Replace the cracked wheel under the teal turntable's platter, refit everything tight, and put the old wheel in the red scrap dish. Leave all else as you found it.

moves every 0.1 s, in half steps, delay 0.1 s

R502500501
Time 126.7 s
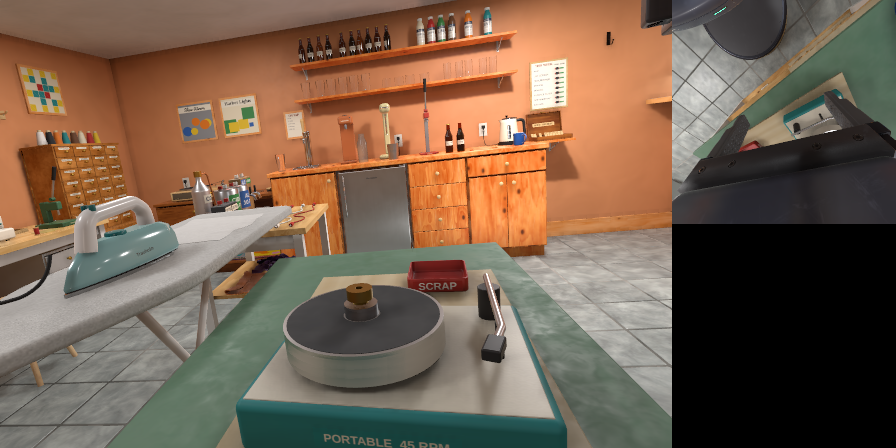C511 R579509339500600500451500413110e654411342

B505501500
B517504500
R497500503 B533507499
B544510499
B548511499
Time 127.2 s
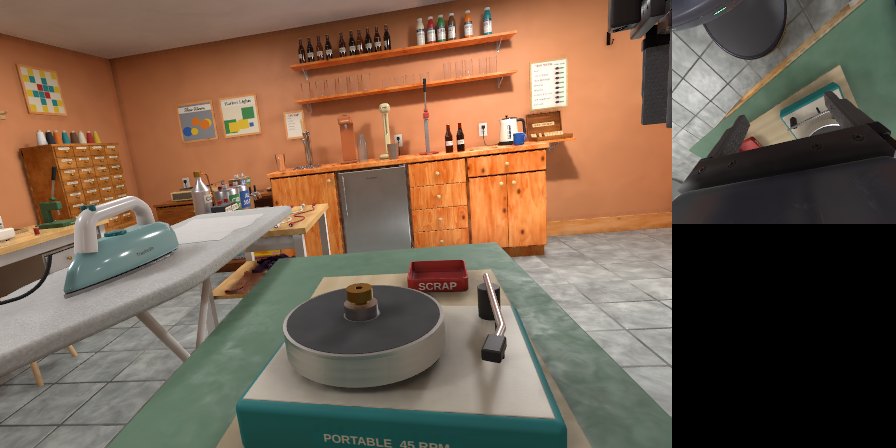C511 R567509343500600500450500413110e641411346

B544510499
B534507500
B518504500
hold
hold
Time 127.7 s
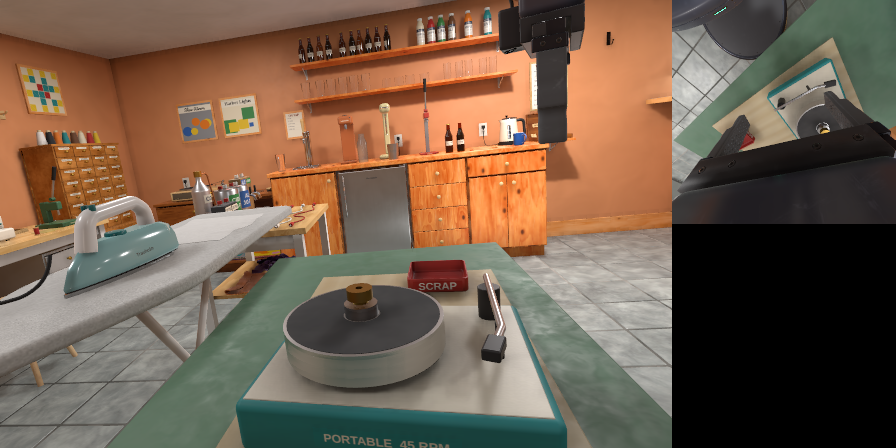C511 R552509348500600500450500413110e627411350

hold
hold
hold
hold
R499500502500504500460
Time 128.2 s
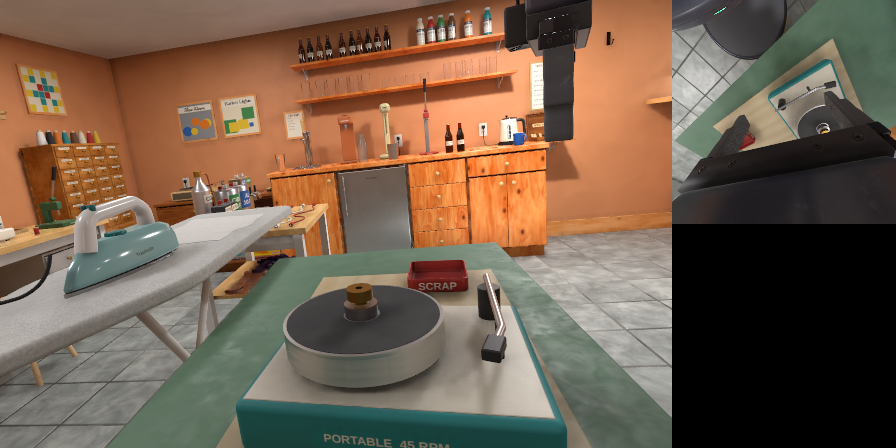C511 R552509348500600500450500413110e627411350

R485506505500522500460
R467516506500544500460
R451524508500566500460
R442528510500580500460
R437530510501586503462
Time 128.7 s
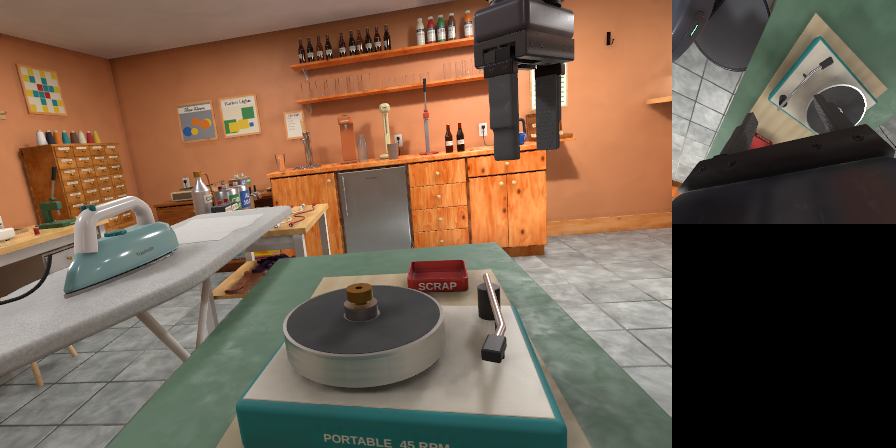C511 R542514350501600500416500446074e615414351

R434530512501590503500
R434530512499590502500
R432532513500590500500
R430534512500590500500
R432534513501590503500
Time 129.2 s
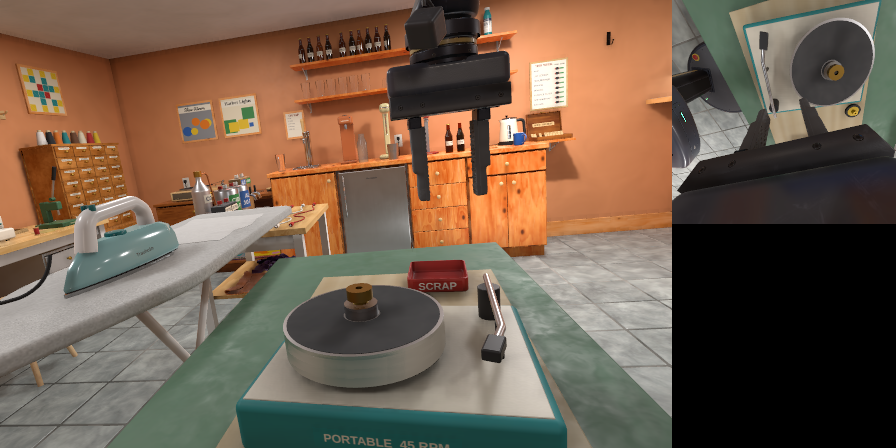C511 R523523353501600500404501529045e595422352

R430532512501590503500
R430532512499588502500
R430534512499588502500
R434532512502584501500
R449524509502566501500
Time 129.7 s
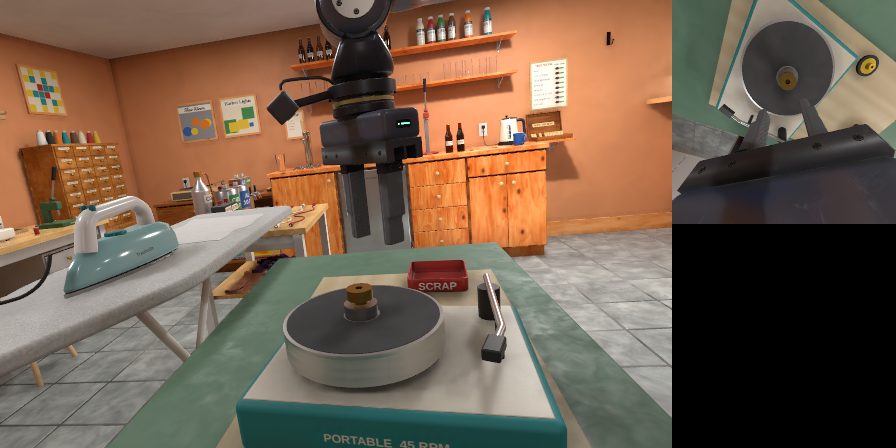C511 R503533356501600500457500590045e577434353

R462518508499546502500
R481508505499524502500
hold
hold
hold
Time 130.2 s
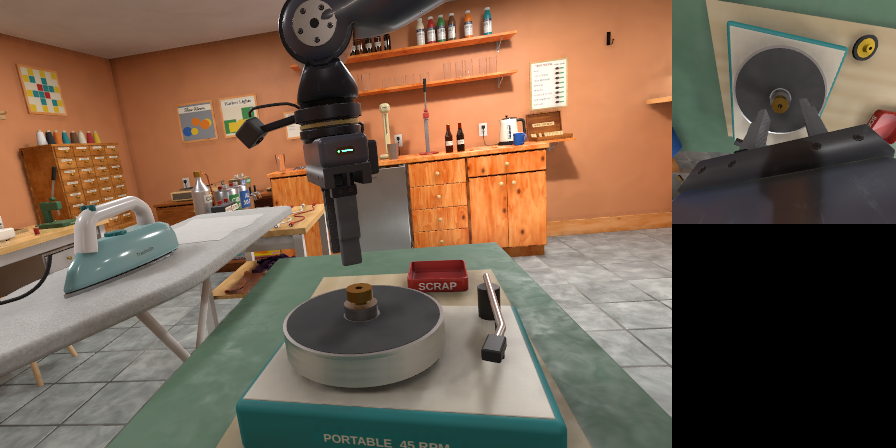C511 R497536357500600500478500598045e573439354

hold
hold
R504496500
R506496500
hold
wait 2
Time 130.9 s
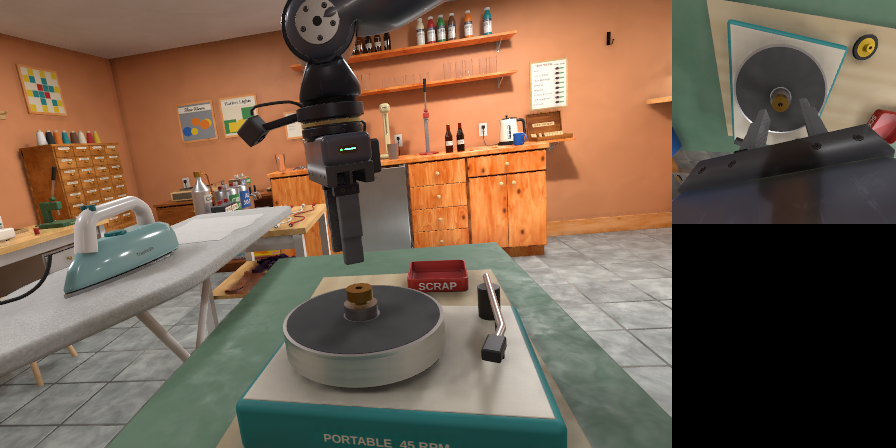C511 R498535357500600500478500598045e573438354

R508510497
R515526491
R515538491500498500500
R510540496
R505538498
R503528499
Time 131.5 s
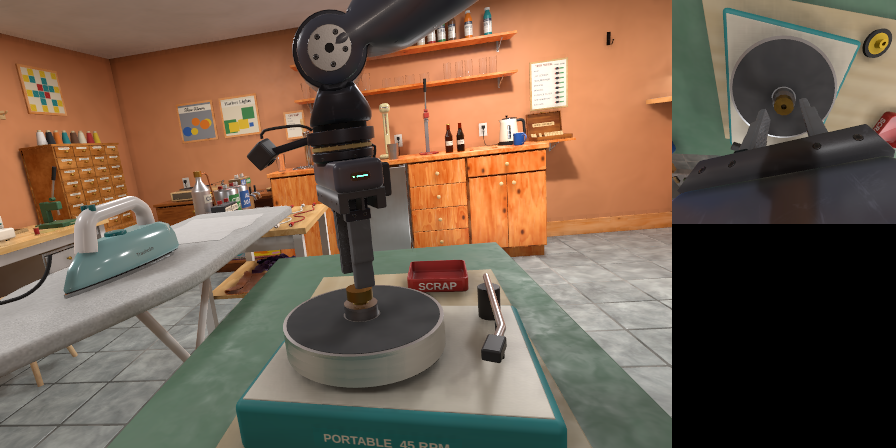C511 R500544355501600500477500597045e571441353

R504514502
R504504502
hold
R502498501499500502473
hold
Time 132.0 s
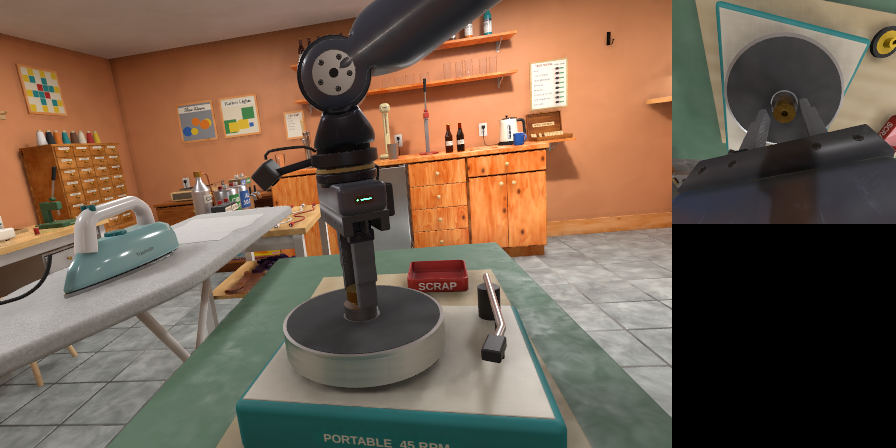C511 R500547355500600500477500597044e570441353

hold
hold
hold
hold
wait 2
R503498499500454500500
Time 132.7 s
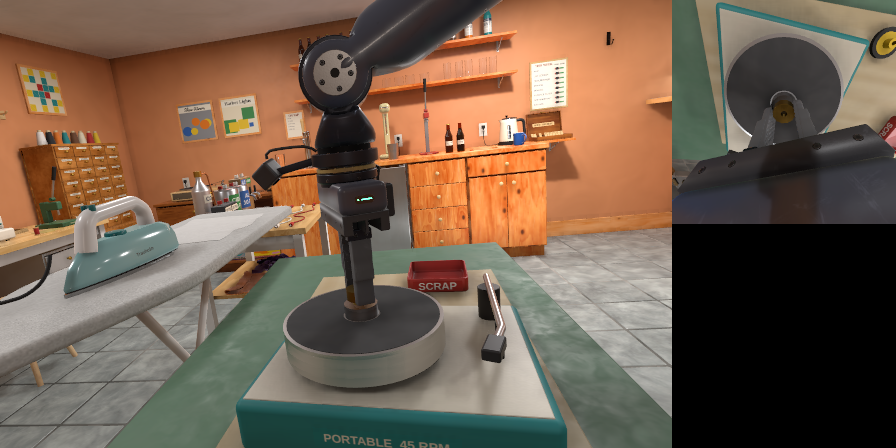C511 R500547355500600500477500597029e570441353

R503498499500408500500
R502496501500390500500
R502496501500390500500
R502498501500390500500
R503498499500390500500
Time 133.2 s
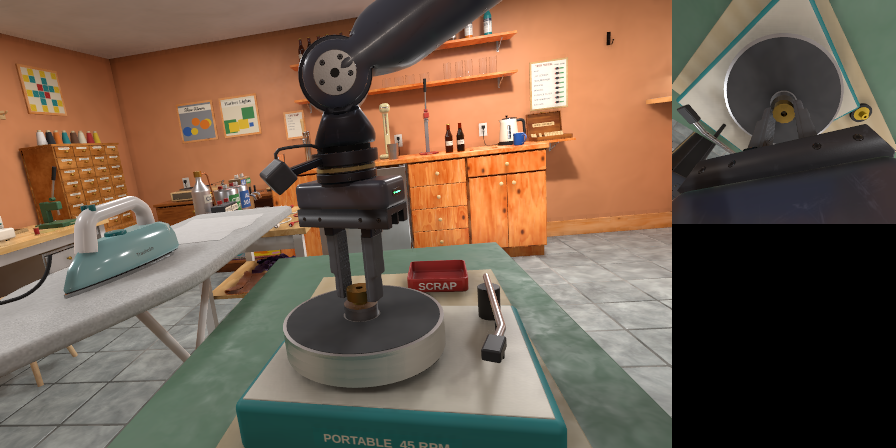C511 R500547355500600500407500537029e570441353

R503498499501394498500
R503498499501392498500
R503498499500392500500
R503498499500390500500
R503498499501394498500
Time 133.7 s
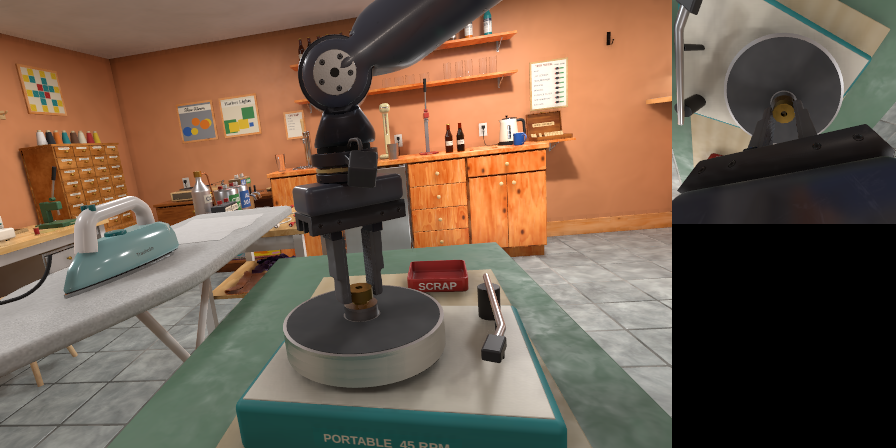C511 R500547355500600500420500440029e570441353

R503498499501392498500
R503496499501392498500
R503496499501392498500
R503496499500394500500
R503496499500392500500
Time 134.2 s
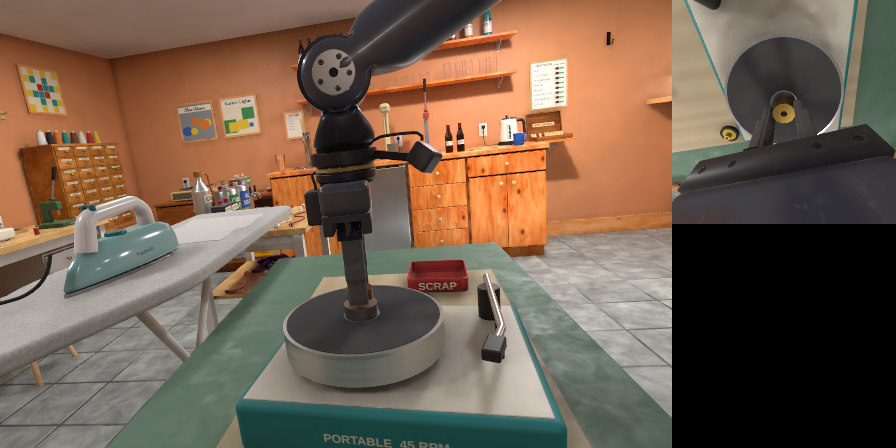C511 R500547355500600500510500401029e570441353

R503498499500392500500
R503498499500392500500
R503498499501390498500
R503498499501392498500
R503498499500390500500
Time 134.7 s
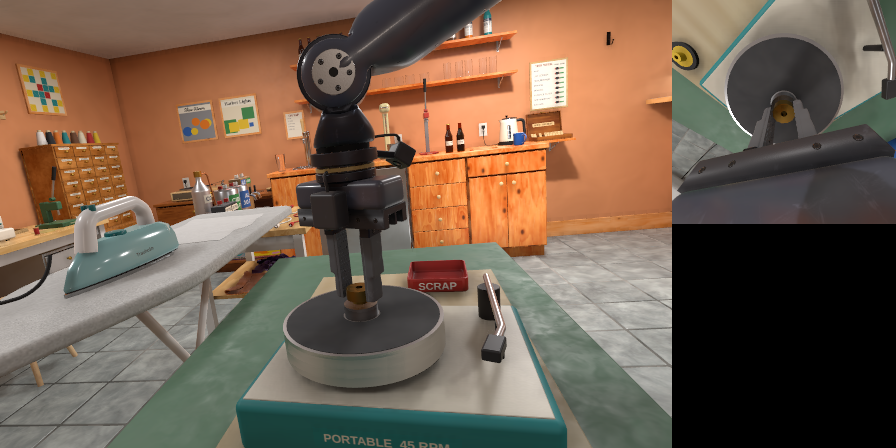C511 R500547355500600500590500457029e570441353

R503498499498392499500
R504496500498394499500
R504496500500394500500
R504496500500392500500
R504496500501390498500
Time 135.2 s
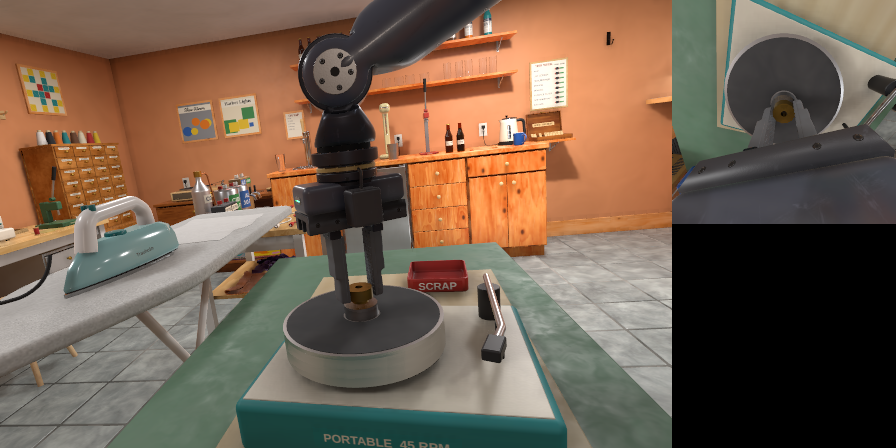C511 R500547355500600500583500555029e571441353

R504498500501392498500
R504498500501400498500
R504498500501436498500
hold
R504498500500496500500
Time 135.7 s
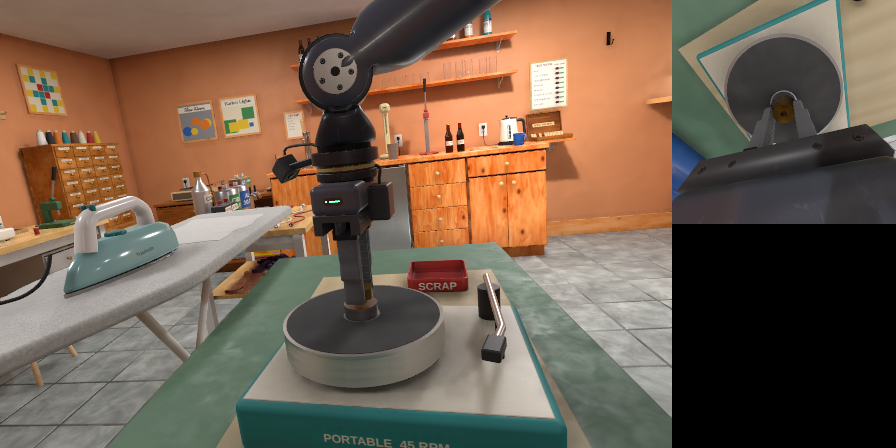C511 R500547355500600500529500596029e571441353

hold
hold
R504498500500504500510
R503498499500512500508
R502498501500550500500
R501498503500588500500
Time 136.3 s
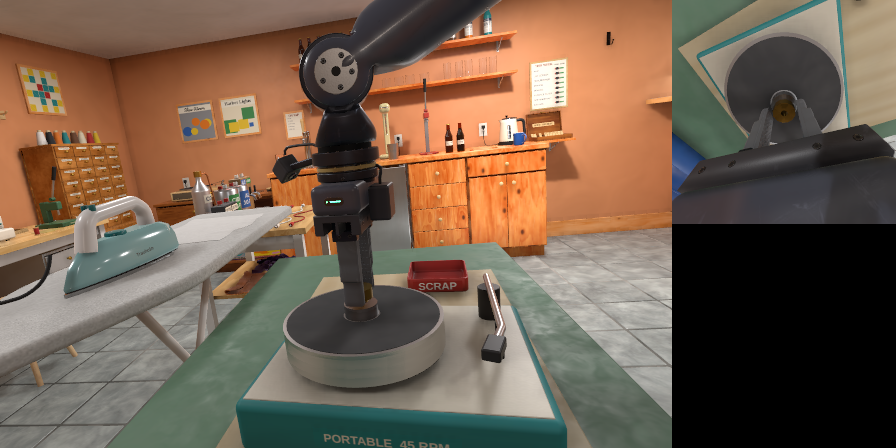C511 R500547355500600500537500593037e571441353

R503498503500604500500
R504498502500610500500
R502498501500610500500
R502498501499612502500
R502498501499612502500
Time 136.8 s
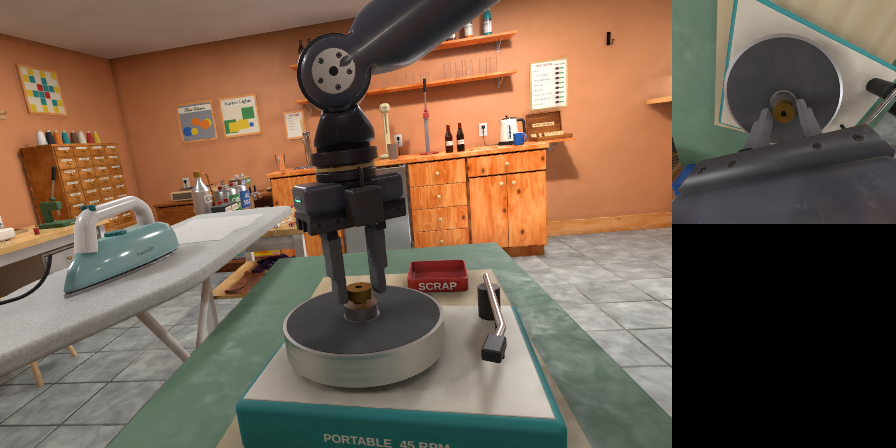C511 R500547355500600500598500519037e570441353

R502498501500608500500
R502498501500608500500
R504498502500608500500
R504498502500608500500
R502498501500610500500
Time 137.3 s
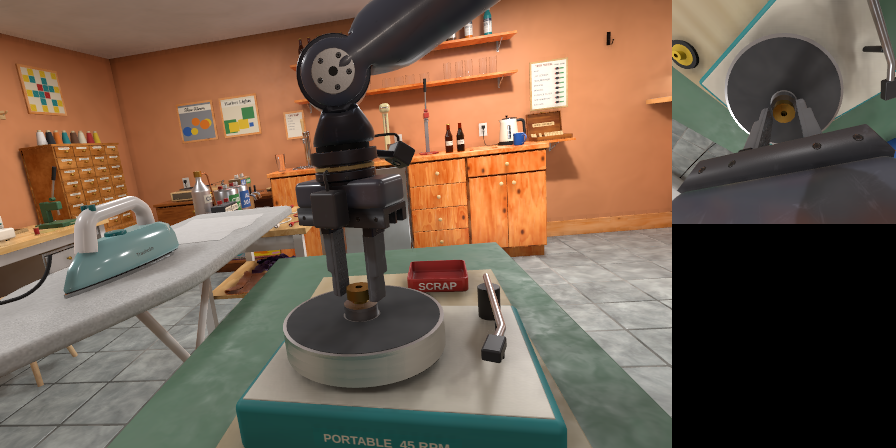C511 R500547355500600500566500425037e570441353

R502498501500608500500
R502498501500608500500
R504498502501608503500
R504498502501608503500
R503498499500608500500
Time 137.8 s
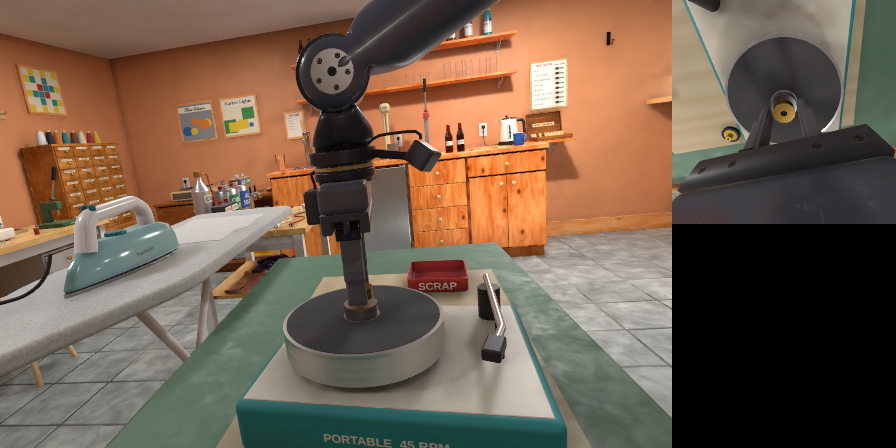C511 R500547355500600500469500405037e571441353

R502498501500608500500
R502498501499608502500
R502498501499608502500
R502498501500610500500
R504498502500608500500
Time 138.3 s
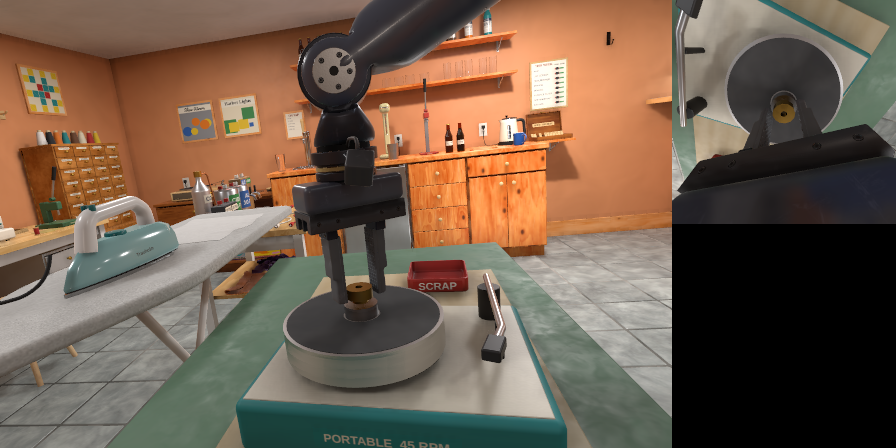C511 R500547355500600500402500479037e570441353

R504498502499608502500
R502498501499600502481
R502498501500564500500
R502498501500518500500
R502498501500460500500
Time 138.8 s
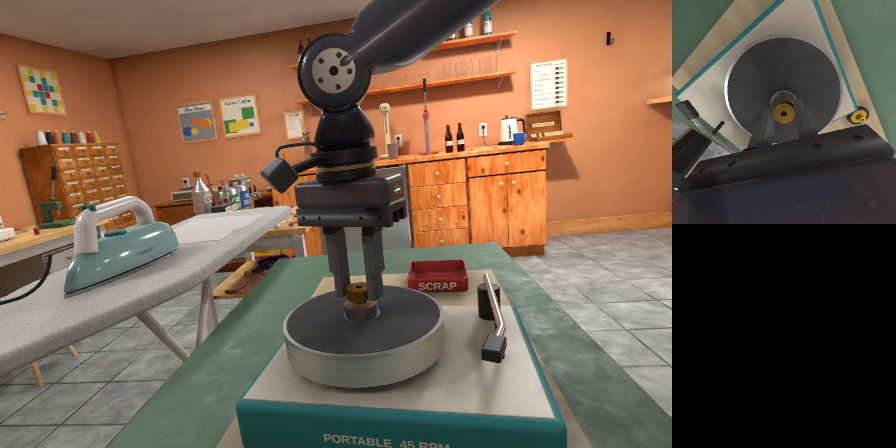C511 R500547355500600500417500556029e570441353

R502498501500412500500
R502498501500392500500
R502498501500388500500
R502498501500392500500
R502498501500390500500
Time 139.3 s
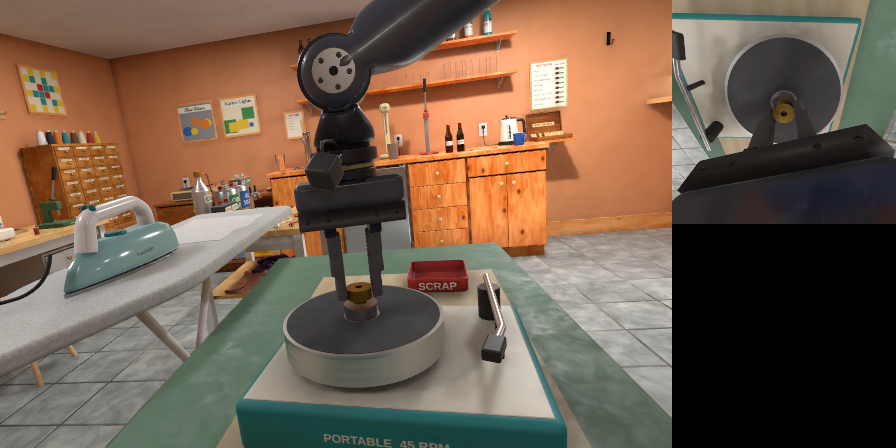C511 R500547355500600500403500474028e570441353

R502498501500388500500
R502498501500392500500
R502498501500390500500
R502498501500388500500
R502498501501392498500
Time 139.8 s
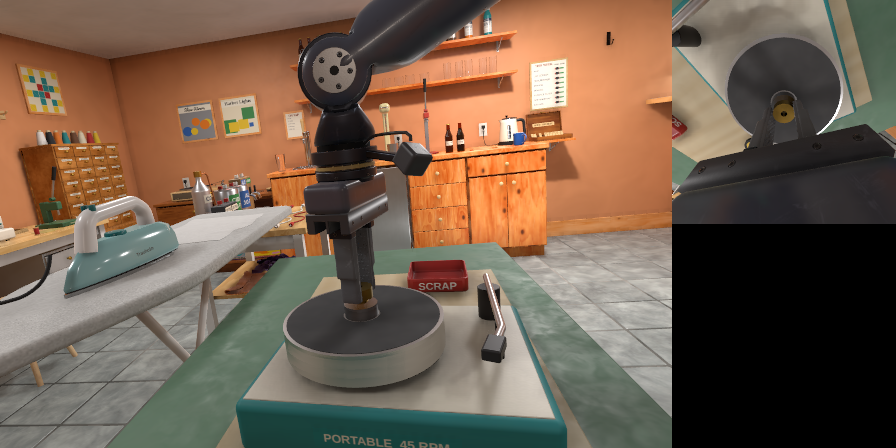C511 R500547355500600500474500404028e571441353

R502498501501388498500
R502498501500390500500
R502498501500392500500
R502498501500390500500
R502498501500390500500
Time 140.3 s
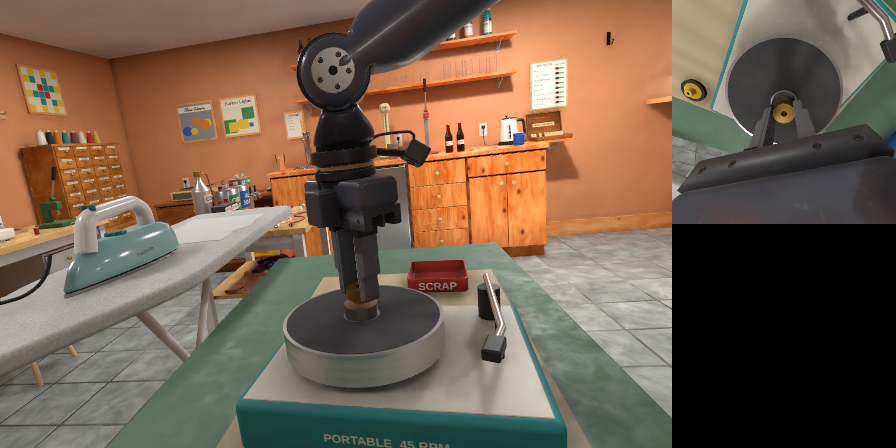C511 R500546355500600500571500430028e570441353

R502498501500392500500
R502498501500390500500
R502498501500390500500
R502498501500390500500
R502498501500390500500
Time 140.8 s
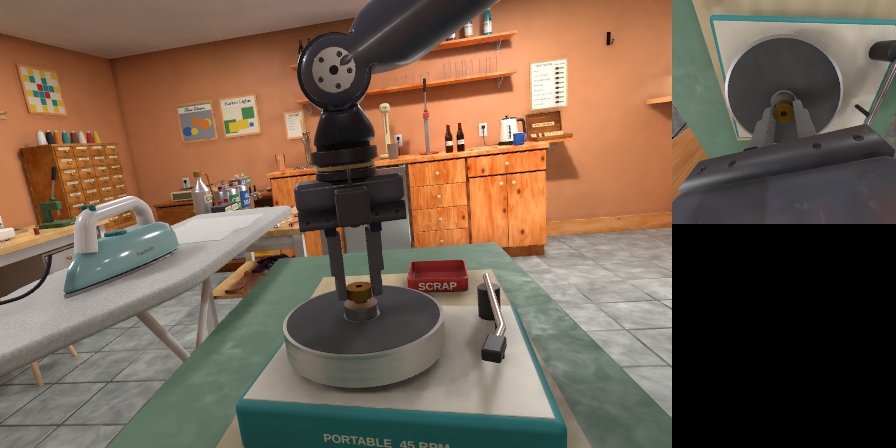C511 R500546355500600500597500526028e571441353

R502498501501390498500
R502498501501390498500
R502498501500398500500
R502498501500434500500
hold
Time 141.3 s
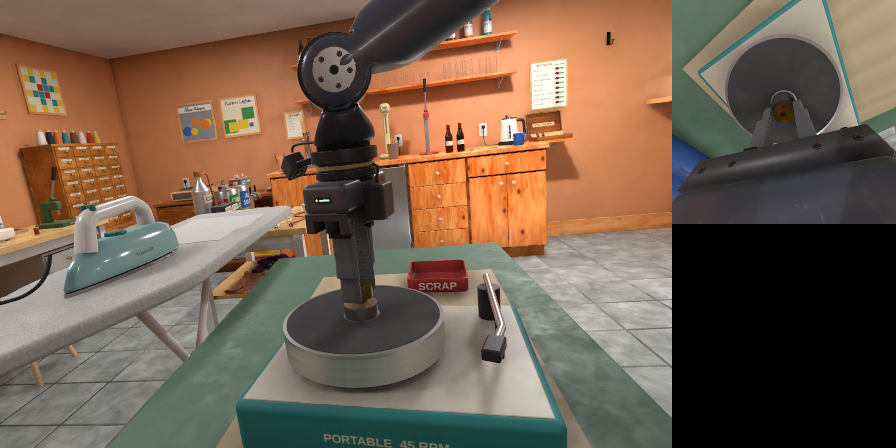C511 R500546355500600500533500595028e571441353

hold
hold
R502498501500502500510
R502498501500512500509
R504500502500548500500
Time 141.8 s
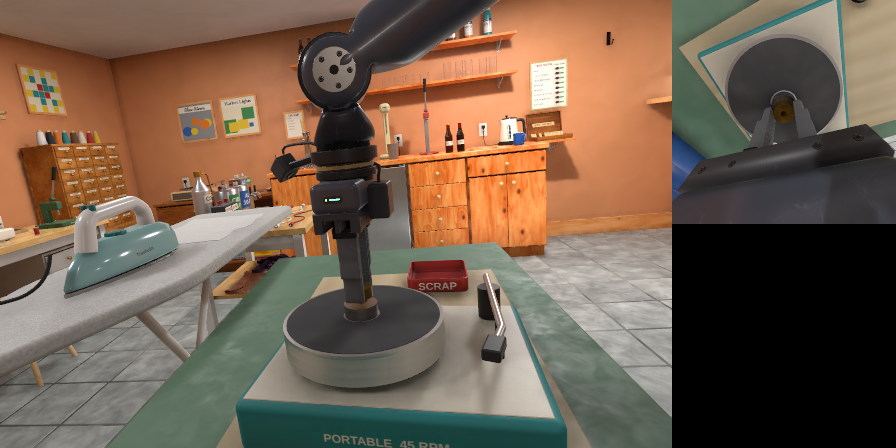C511 R500546355500600500530500595038e571441353

R504500502500588500500
R504498502500606500500
R502498501500608500500
R502498501500610500500
R502498501500610500500
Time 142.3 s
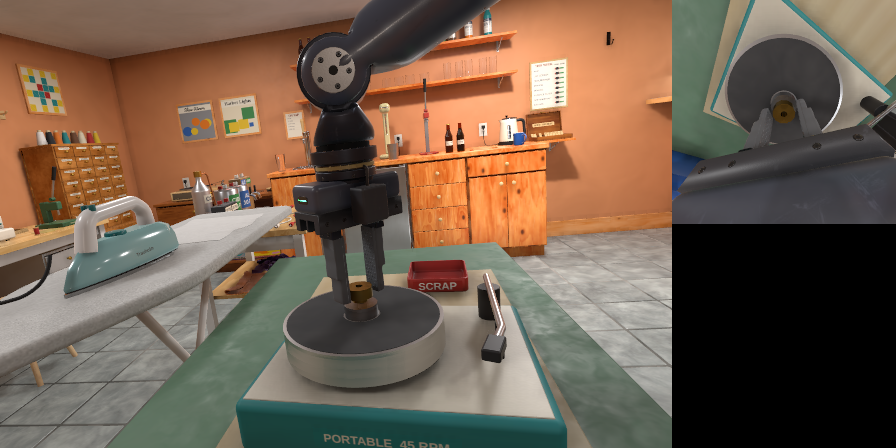C511 R500546355500600500592500539037e570441353

R504498502502608501500
R504498502502610501500
R503498499499610502500
R502498501499610502500
R504498502500608500500
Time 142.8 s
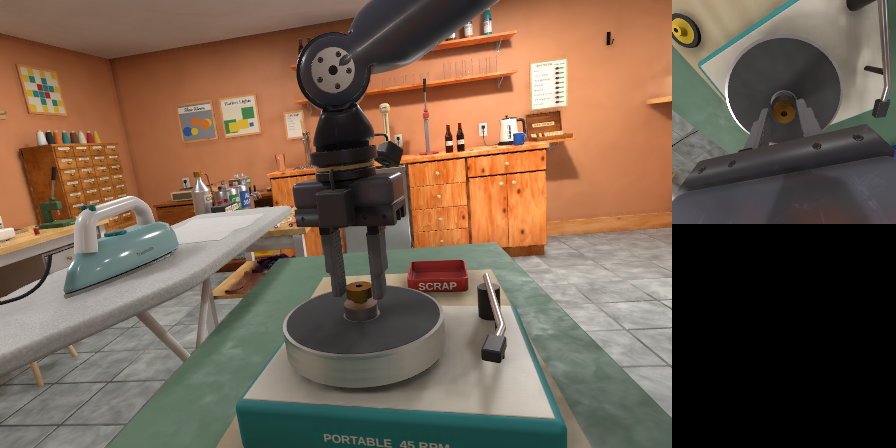C511 R500546355500600500580500440037e570441353

R502498501500610500500
R502498501500608500500
R502498501500608500500
R502498501499608502500
R504498502499610502500
